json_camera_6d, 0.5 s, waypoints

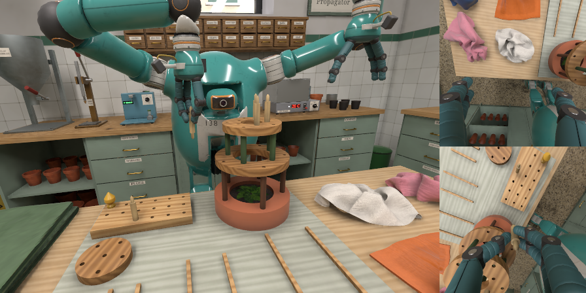R -69 -75 517, 3 94 34, -62 -25 75, 3, tips 0 -10 146, 12 9 147, -12 11 147. L 380 -196 579, 5 95 30, -98 10 -16, 126, tips 0 75 145, 12 -74 147, -12 -74 147. Base. Camera 1160, -4 -95 -30
{"right": {"position": [-0.069, -0.075, 0.517], "rotation": [-0.788, 0.227, -0.573, -0.616, -0.251, 0.747], "gripper": 0.003, "thumb": [0.000, -0.010, 0.146], "index": [0.012, 0.009, 0.147], "middle": [-0.012, 0.011, 0.147]}, "left": {"position": [0.380, -0.196, 0.579], "rotation": [0.186, 0.286, -0.940, -0.981, 0.099, -0.164], "gripper": 0.126, "thumb": [0.000, 0.075, 0.145], "index": [0.012, -0.074, 0.147], "middle": [-0.012, -0.074, 0.147]}, "base": [0.000, 0.000, 0.000]}

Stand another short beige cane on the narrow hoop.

{"right": {"position": [0.040, -0.155, 0.519], "rotation": [-0.851, 0.209, -0.482, -0.524, -0.279, 0.804], "gripper": 0.001, "thumb": [0.000, -0.006, 0.144], "index": [0.012, 0.006, 0.146], "middle": [-0.012, 0.007, 0.145]}, "left": {"position": [0.380, -0.196, 0.579], "rotation": [0.186, 0.285, -0.940, -0.981, 0.098, -0.165], "gripper": 0.126, "thumb": [0.000, 0.075, 0.145], "index": [0.012, -0.074, 0.147], "middle": [-0.012, -0.074, 0.147]}, "base": [0.000, 0.000, 0.000]}
